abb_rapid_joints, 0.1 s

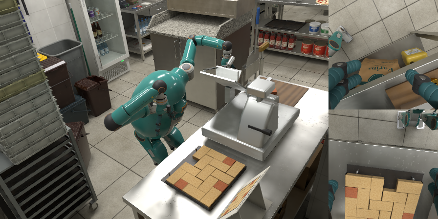R joints 134 118 -66 128 131 -115 -40, 272 -358 262, 0 0 -100, 0 100 0, 126, tips 0 -75 146, 12 74 147, -12 74 147. L joints 104 136 -75 124 -67 89 65, 284 484 139, 0 0 -100, 62 78 0, 63, tips 0 41 145, 12 -39 146, -12 -39 146. Torso joints 403. Base. Camera 1014 -1346 1190, -50 67 -56, 84 53 -12
T_ROB_R: MoveAbsJ [134.0,117.5,-65.7,128.0,131.1,-114.9,-40.1], vmax, fine, tool0;
T_ROB_R: g_MoveTo 126.1;
T_ROB_R: Set_thumb [0.0,-74.9,145.6];
T_ROB_R: Set_index [11.5,73.7,146.7];
T_ROB_R: Set_middle [-11.5,73.7,146.7];
T_ROB_L: MoveAbsJ [104.0,136.5,-75.4,124.5,-67.3,89.3,64.6], vmax, fine, tool0;
T_ROB_L: g_MoveTo 62.8;
T_ROB_L: Set_thumb [0.0,40.7,145.4];
T_ROB_L: Set_index [11.5,-39.2,146.5];
T_ROB_L: Set_middle [-11.5,-39.3,146.5];
Set_torso [402.8];
Set_base [0.0,0.0,0.0];

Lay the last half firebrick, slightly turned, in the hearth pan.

T_ROB_R: MoveAbsJ [133.9,117.8,-65.7,128.0,131.0,-114.9,-40.4], vmax, fine, tool0;
T_ROB_R: Set_index [11.5,73.6,146.8];
T_ROB_L: MoveAbsJ [104.0,136.5,-75.3,124.6,-67.2,89.4,64.7], vmax, fine, tool0;
T_ROB_L: g_MoveTo 63.4;
T_ROB_L: Set_thumb [0.0,41.2,145.3];
T_ROB_L: Set_index [11.5,-39.6,146.5];
Set_base [12.9,21.0,0.0];
